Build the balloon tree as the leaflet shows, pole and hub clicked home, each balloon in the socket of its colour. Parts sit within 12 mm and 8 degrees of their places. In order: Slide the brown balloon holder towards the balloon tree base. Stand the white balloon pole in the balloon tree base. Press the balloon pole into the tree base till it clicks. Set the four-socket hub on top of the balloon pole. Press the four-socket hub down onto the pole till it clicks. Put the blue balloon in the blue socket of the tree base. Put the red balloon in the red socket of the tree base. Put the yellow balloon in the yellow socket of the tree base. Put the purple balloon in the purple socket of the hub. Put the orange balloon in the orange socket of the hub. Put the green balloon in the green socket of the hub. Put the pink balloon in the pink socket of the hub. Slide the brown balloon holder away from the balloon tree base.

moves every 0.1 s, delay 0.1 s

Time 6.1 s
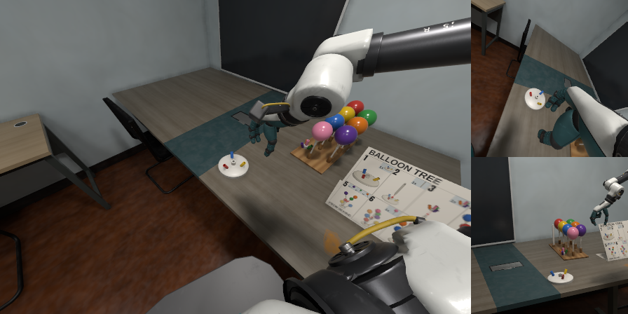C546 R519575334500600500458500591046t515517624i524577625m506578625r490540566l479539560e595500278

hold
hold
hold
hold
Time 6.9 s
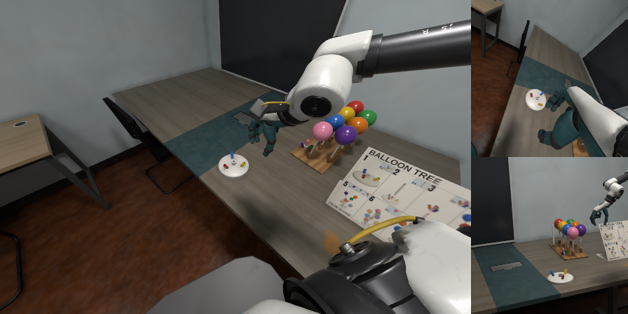C546 R518575335496600499460500591046t515517624i524577625m506578625r490540566l479539560e596500278

R488499498496505510500
R485498498495506513500
R483497498493508515500
R482496499492509517500
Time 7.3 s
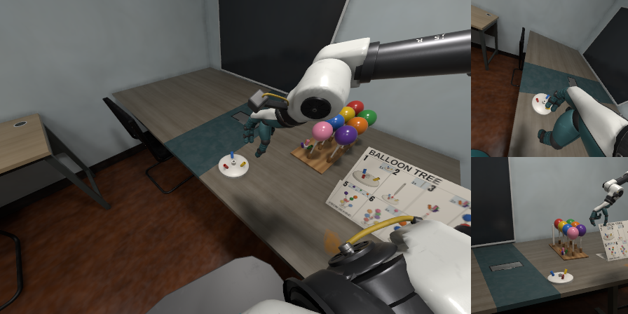C546 R513575334480598493467500594046t515517624i524577625m506578625r490540566l479539560e598503280

R481495499491510519500
R480494499489510521500
R479492499488511522500
R478490500486513524500
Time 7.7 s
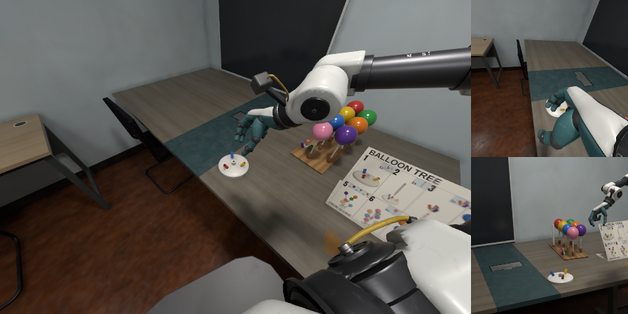C546 R504573333453587484480507598046t515517624i524577625m506578625r490540566l479539560e601510283

R478488500484514526500
R479486502482514528500
R481483503480515529500
R484482505478515529500
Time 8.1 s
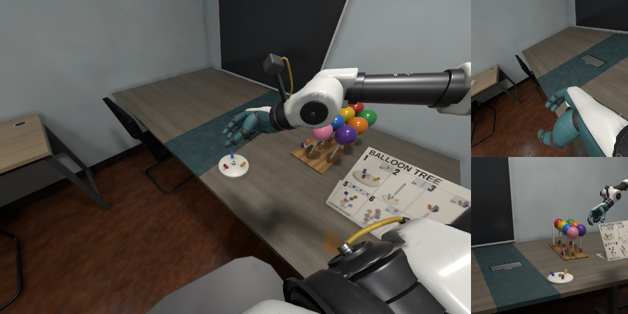C546 R495567334421558479493525597046t515517624i524577625m506578625r490540566l479539560e605519287

R485481507476515531500
R488480510474515532500
R492479512472515533500
R496480514470515533500
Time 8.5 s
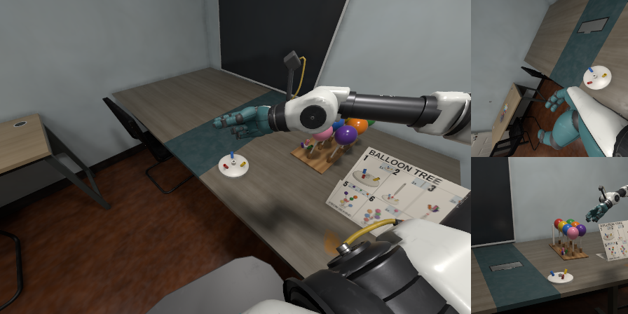C546 R489557337402511486495556583046t515517624i524577625m506578625r490540566l479539560e608531290

R500481516468514535500
R504482519467513535500
R507485521466512536500
R511488522465511537500
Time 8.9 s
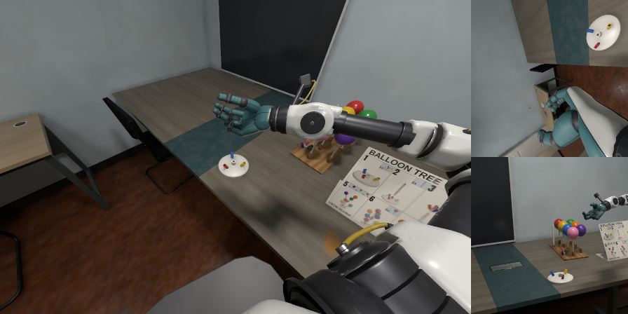C546 R491548345408463512474581553046t515517624i524577625m506578625r490540566l479539560e610547292

R514492523464511538500
R517497523464509538500
R520501524464508540500e497546495
R522507524464508541500
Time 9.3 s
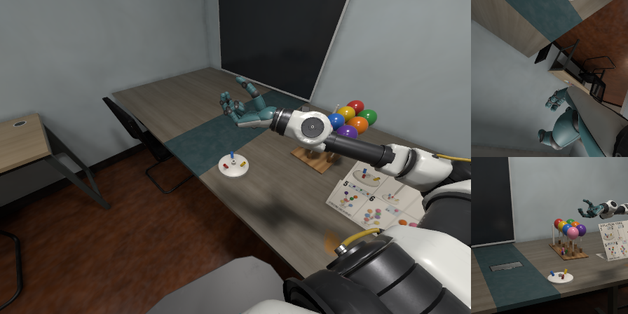C546 R500544356441437551435574517046t515517624i524577625m506578625r490540566l479539560e611562291

R524510524463507543500
R525519522463506544500
R524519520466505543500e490545488
R523523517468505542500e489539487
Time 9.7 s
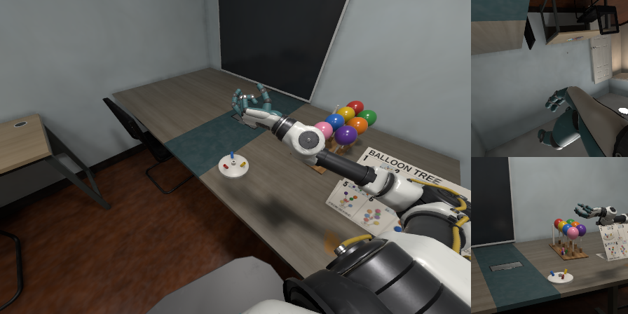C546 R512551368483450585404527497046t515517624i524577625m506578625r490540566l479539560e608580287

R522527515469505543500e488537485
R521529513471505543500e486536484
R520532511473505543500e485535483
R519533508475505543500e485532483
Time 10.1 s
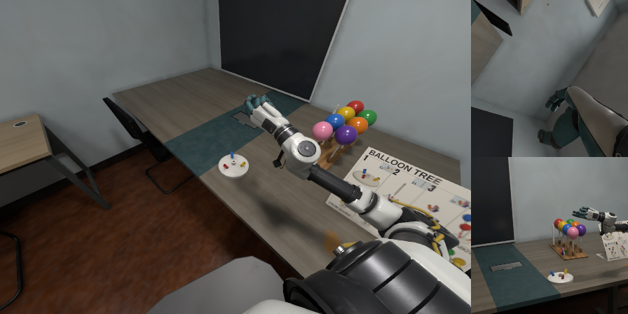C546 R523565375508491599406467505046t515517624i524577625m506578625r490540566l479539560e604595282

R517533505477506542500
R516534503478506541500
R514535502479507540500
R513534500482508538500
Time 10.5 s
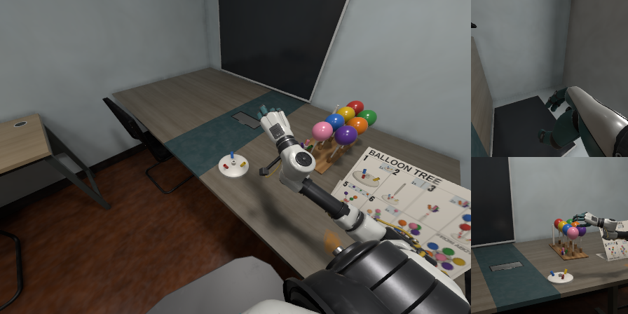C546 R531581377510530595441425530046t515517624i524577625m506578625r490540566l479539560e598607274

R511534498483508537500
R510532496485508535500
R509531495486509534500
R509530495488510532500
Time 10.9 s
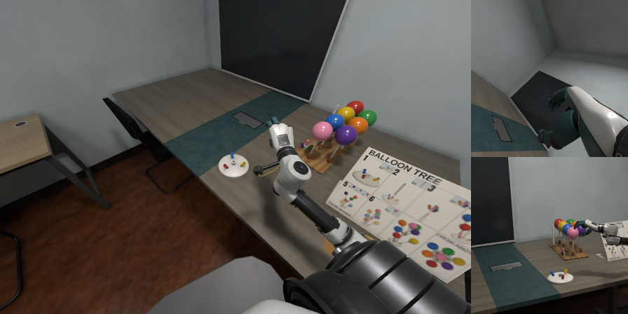C546 R536596376497554584489416553046t515517624i524577625m506578625r490540566l479539560e591617267

R507528494489510529500
R506526493490509526500
R505525493491509525500
R504522493492509522500
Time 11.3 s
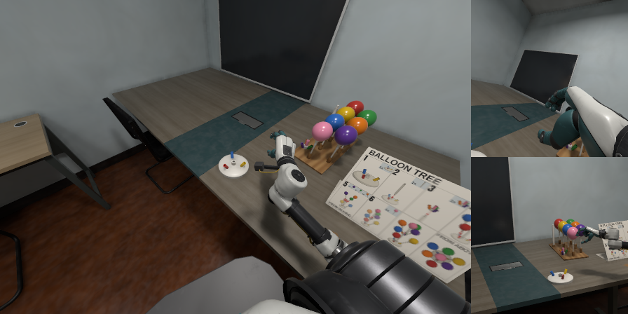C546 R539609373484563576530430564046t515517624i524577625m506578625r490540566l479539560e584623260

R503520493493509520500
R503518493494508518500
R503516493495507515500
R502513494496506512500
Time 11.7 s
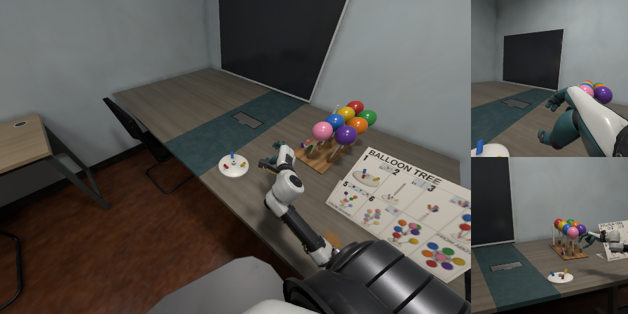C546 R540618370474564573556448565046t515517624i524577625m506578625r490540566l479539560e579626255

R501510495496505510500
R500507496497504508500
R500505497498503506500
R499503498499502503500
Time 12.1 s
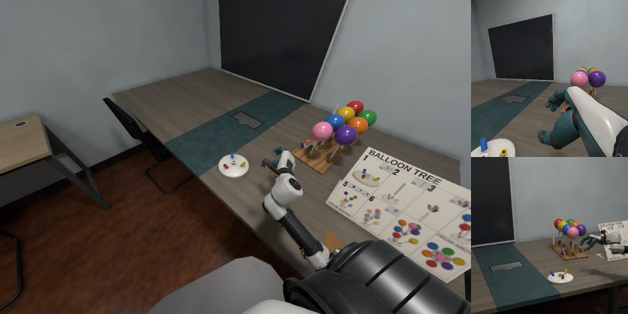C546 R541622368470563571567460563046t515517624i524577625m506578625r490540566l479539560e577628253

hold
hold
hold
R503500503500501500500
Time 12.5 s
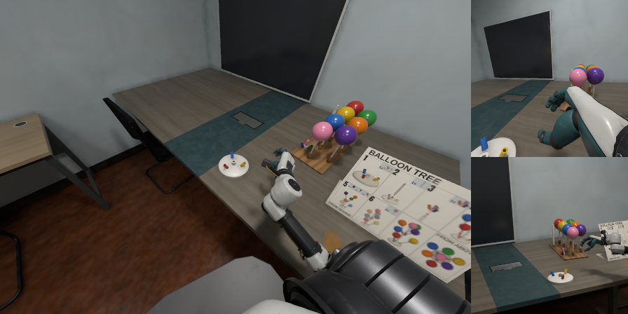C546 R541623368470563571568462562046t515517624i524577625m506578625r490540566l479539560e576628252

R507502506499503500500
R515506512497506500500
R523510517496508500500
R532513522495511500500
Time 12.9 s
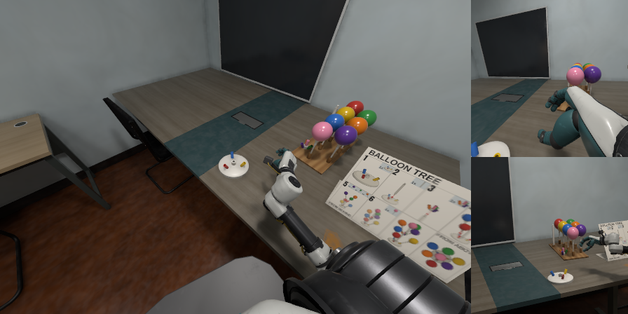C546 R546625372474565571572463559046t515517624i524577625m506578625r490540566l479539560e577627255

R539514524494513501500
R542512522494513502500
R544511520494513502500
R546510519493513502500
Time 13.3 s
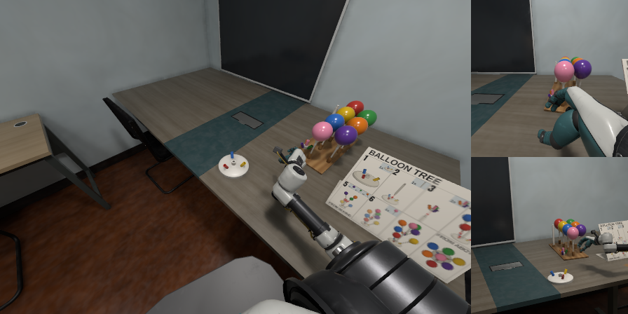C546 R563631381485570569582470549046t515517624i524577625m506578625r490540566l479539560e585622264

R546510519493513503500
R547509519493513504500
R546509519493512505500
R547507520492512507500
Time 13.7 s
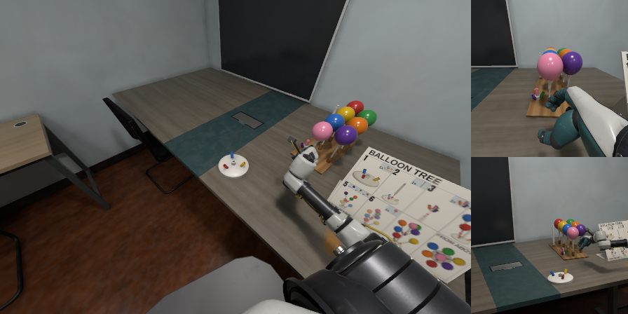C546 R583636389493577564591479536046t515517624i524577625m506578625r490540566l479539560e591614273

R546507521492512507500
R544508522492512507500
R540510522493511507500
R532511520494509506500
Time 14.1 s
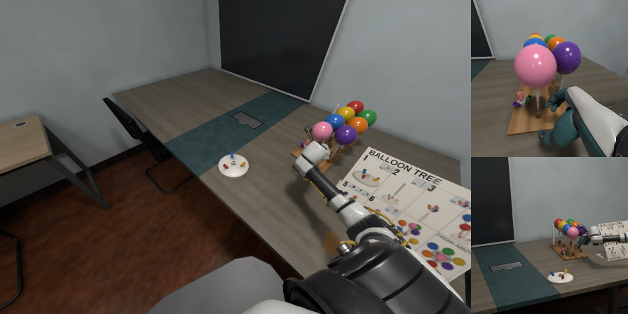C546 R602641398494583556597492522046t515517624i524577625m506578625r490540566l479539560e591608283

R522513517495507504500
R511513513497504502500
R503511509
R499507505
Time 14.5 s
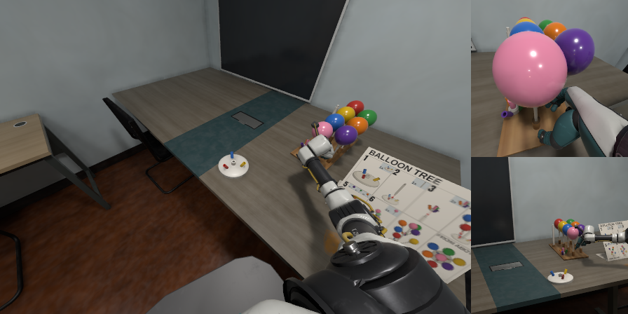C546 R610647404494586551599499514046t515517624i524577625m506578625r490540566l479539560e583608294

R498505502
hold
hold
hold
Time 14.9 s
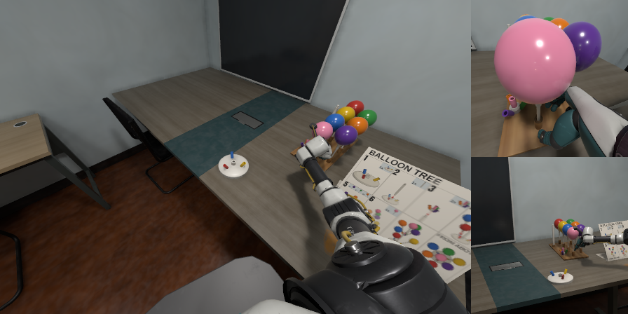C546 R610649406494586551599498514046t515517624i524577625m506578625r490540566l479539560e579609296

hold
hold
R500498498
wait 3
R500500500
R500504502500501500500
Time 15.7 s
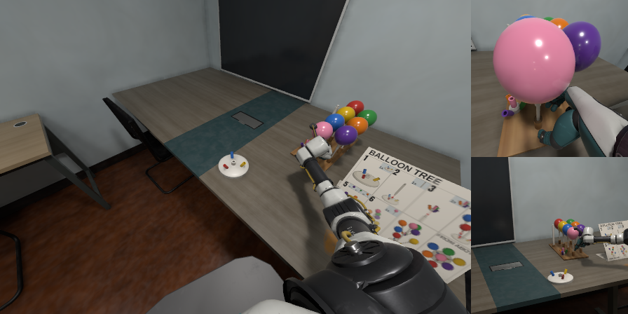C546 R610649406494586551599498514046t515517624i524577625m506578625r490540566l479539560e580609296

R500510506
R499514509
R499515509
R498513507t500505500i500495500m500495500
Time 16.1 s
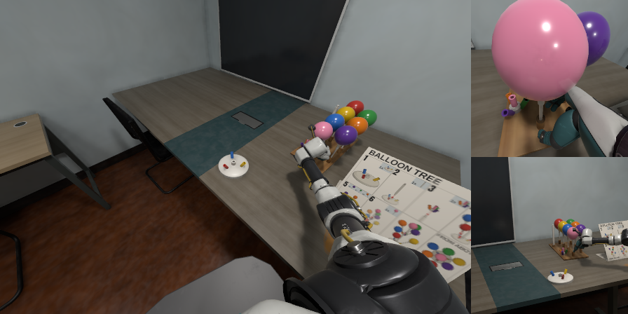C546 R611653408494586551599499513046t515517624i524577625m506578625r490540566l479539560e575609300

R499508504
R499504502t500505500i500495500m500495500
R499500500t500504500i500499500m500499500
Rt501515497i499493499m500494498r500500498l500500498
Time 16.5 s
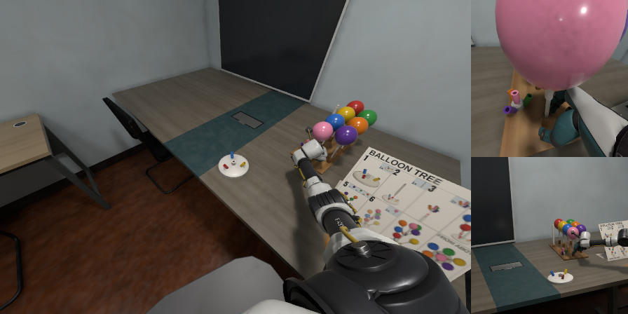C546 R610658411494586551599499513036t515521624i524572625m506573625r490540566l479539560e570609304

Rt500506499i500497499m500497499r500500499l500500499
R500498498t501513497i499492499m500492499r500500497l500500498
Rt499494502i501498501m500493502r500500501l500500501
Rt499498501i500502501m500501501
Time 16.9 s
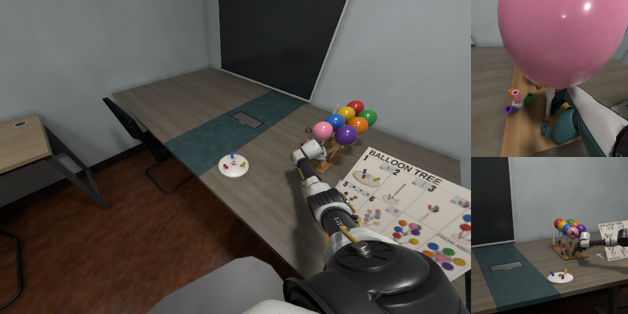C546 R610659411494586551599499513022t516531623i523567624m506568624r490540564l479539558e569609304

Rt501511497i500497499m500499498r500501500l500500499
Rt503530489i498486495m500489494r500500497l500500497
Rt504533486i498483495m500485494l501500497
Rt504529487r500500497l501501497
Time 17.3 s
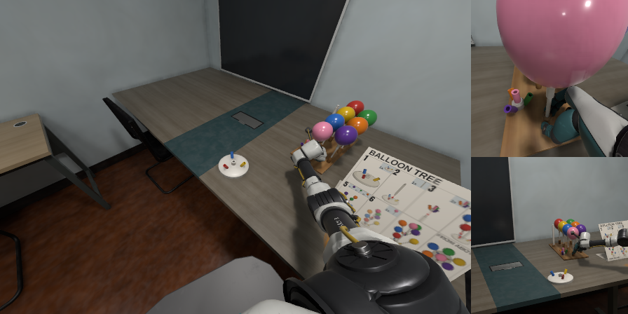C546 R610659411494586551599499513015t515533623i523563624m506563623r490540564l479539558e569609304

Rt504529487r500500497
Ri498486495m499488495l500500498
Rr500500497l500500498
Rl500500498
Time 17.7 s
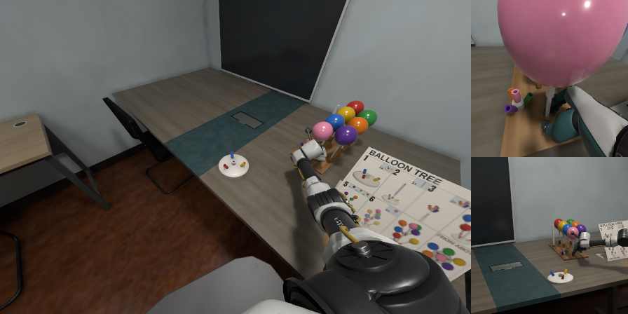C546 R610659411494586551599499513014t515534623i523563624m507562623r491540560l479540554e569609304

hold
Rt504530486r499501498l500501498
R500497498
R499497496
R497497494r500501499l500501499
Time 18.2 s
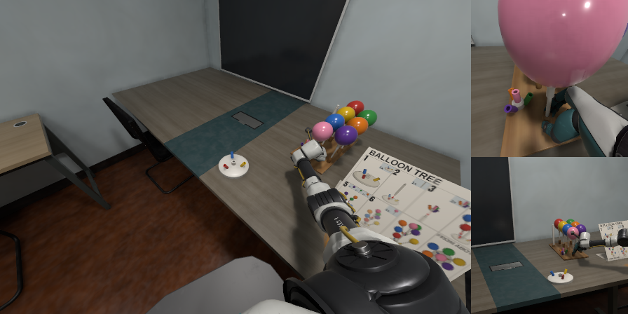C546 R610659411494586551599499513014t515534623i523563624m506562624r490541557l479540552e569609304

R495497492
R493497491
R492497491t504527487i498484494m499486493r500502499
R492498491
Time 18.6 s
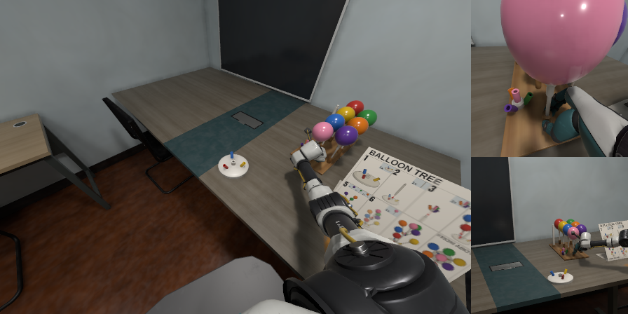C546 R609659409495586551599498513013t515536623i523564625m507564624r490542556l478542551e570610301

R495498494501499501500
hold
hold
hold
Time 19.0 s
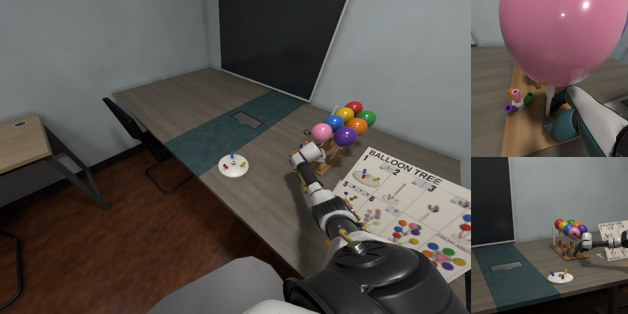C546 R607659407494585552599498514013t515536623i523564625m507564624r490543556l478542550e572612299

R496497496
R493497492
R488497486500499500500
R483497479
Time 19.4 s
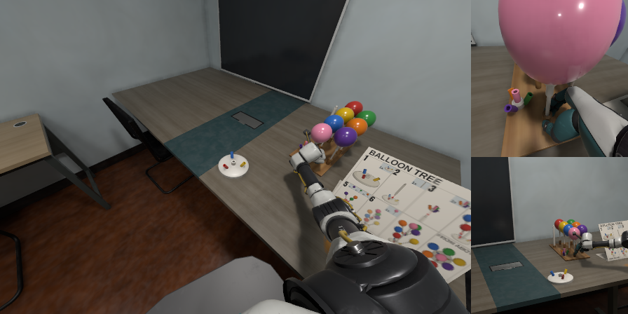C546 R606659406494585552599498514014t515536623i523564625m507564624r490543556l478542550e573613297

R478497474500498500500t505526488m499484493
R475498471
R474498471500498501500
R475498471
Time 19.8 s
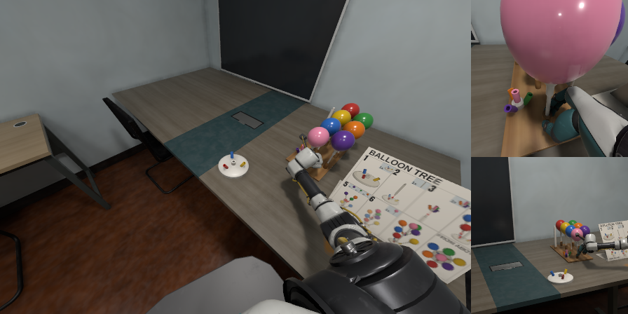C546 R598659397494585552599498516014t515536623i523564625m507564624r490543556l478542550e578617287

R475498471500498501500
R475498471
R475498471500498500500
R475498471
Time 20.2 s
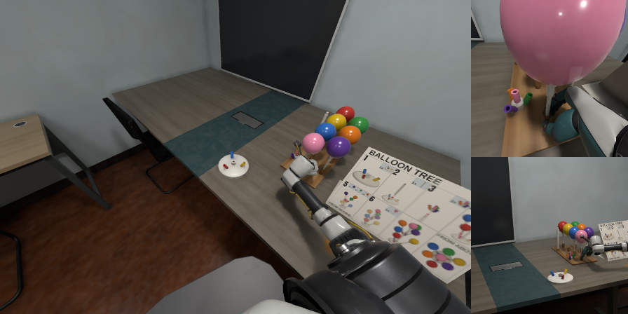C546 R588659386492585552598498518014t515536623i523564625m507564624r490543556l478542550e582619277

R476498472
R475498472500498501500
R475498472
R475498471500498501500
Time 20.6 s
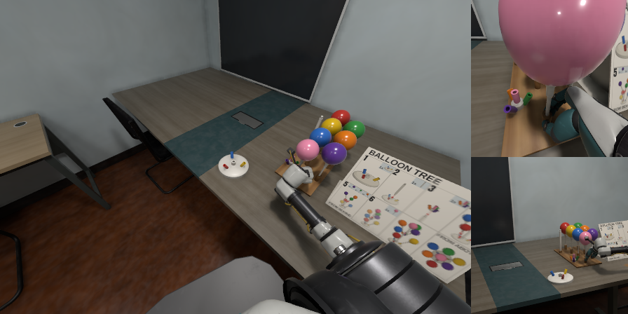C546 R579659375492585551598498519014t515536623i523564625m507564624r490543556l478542550e581623268

R475498471
R475498472500498500500
R475498472t505525489m498484492
R475498472500498500500
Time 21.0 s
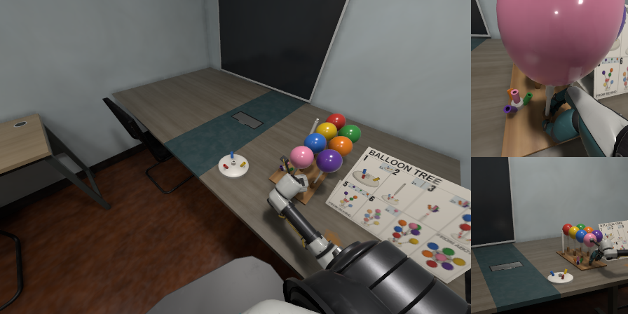C546 R569659363490585551598498522014t515536623i523564625m507564624r490543556l478542550e577627258

R475498472
R475499472500498501500
R477499474
R480499478
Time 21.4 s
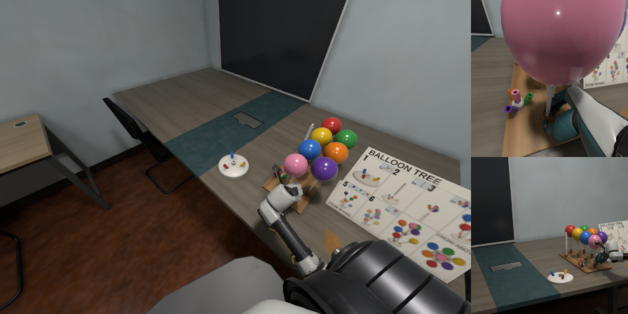C546 R559659352489585551597498524014t515536623i522564625m506564624r490543556l478542550e568632247

R485499483499499500500
R489499488
R494499493
hold
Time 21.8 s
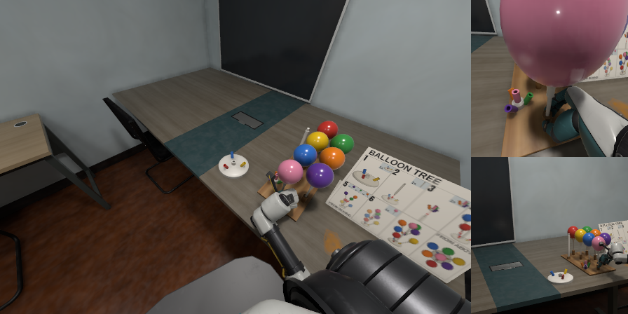C546 R553659345489586551597498525014t515536623i522564625m505564624r490543556l478542550e560633240

hold
hold
Rt503514495i500492497m500492496
Rt500501500i500501500m500500501
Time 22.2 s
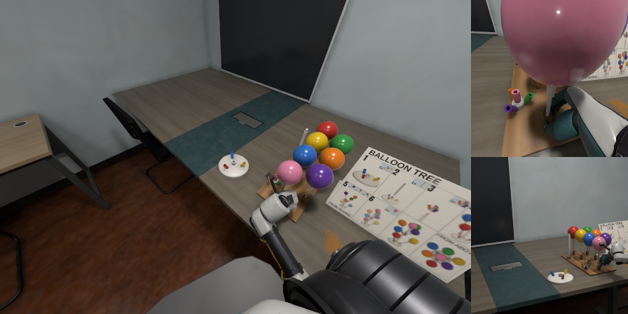C546 R553659344489586550597498525014t515535623i522564625m505563624r490543556l478542550e559634239

Rt500498500i500502500m500502500
Rt500496500i499504500m500505500
Ri500504500m500505500
Ri500503500m500502500
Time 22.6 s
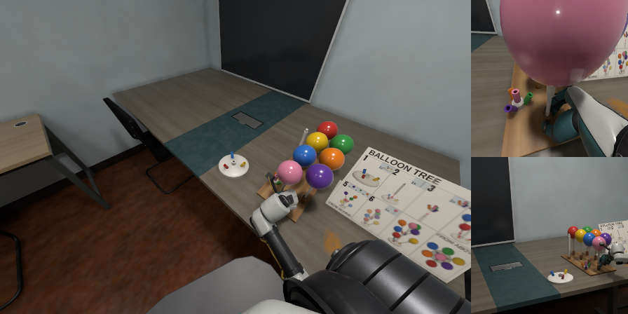C546 R553659344488586550597498525019t515532623i523567625m505565624r490543556l478542550e559634239

Rt500495500i501500500r500499502l500499501
Rt500495501m500500501r500498506l500498505
R499496498t500494501i501501500m501502501r500498504l500498504
R499491496r500497504l501499506
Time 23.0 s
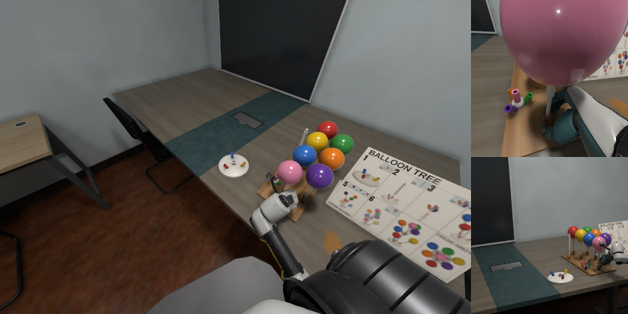C546 R553659344488586550597498525026t515528623i523569625m506568624r490542558l478540552e559634239

R500487493r500499505
R501484490499501501500m500501500l501500504
R501483488497501502500r500501503
R499483486493501503500r500500502
